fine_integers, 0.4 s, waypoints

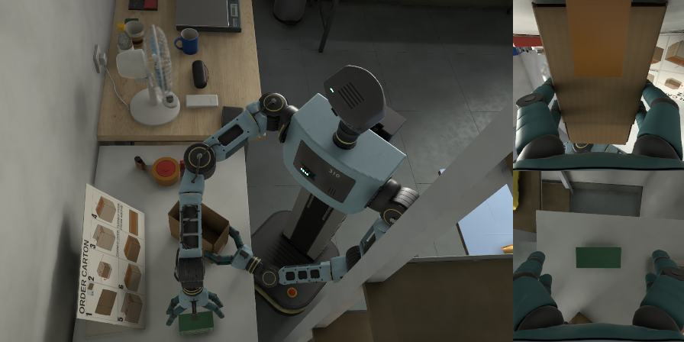R 614 -31 164, 22 26 -94, 77 -64 0, 112, tips 18 -78 124, 19 78 124, -19 78 124, -19 -78 124. L 379 -163 96, 16 -99 0, 99 16 0, 105, tips 19 60 131, 19 -61 131, -19 -62 132, -19 61 131. Base. Camera 792 191 1489, -44 -27 -85, -66 75 10
61385,-3104,16398,-26783,-12492,-4682,11170,1813,-7767,12365,1857,7794,12400,-1857,7791,12378,-1857,-7795,12366,37874,-16305,9608,10936,12768,-10887,10470,1862,5990,13109,1857,-6100,13120,-1857,-6165,13151,-1857,6144,13147,0,0,0

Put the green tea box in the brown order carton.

61325,-3101,14474,-26789,-12485,-4699,11170,1812,-7367,12665,1857,7194,12800,-1857,7292,12678,-1857,-7395,12666,37875,-16294,9625,10933,12768,-10891,9016,1864,4718,13358,1857,-3816,13514,-1857,-4439,13535,-1857,4544,13476,0,31,0
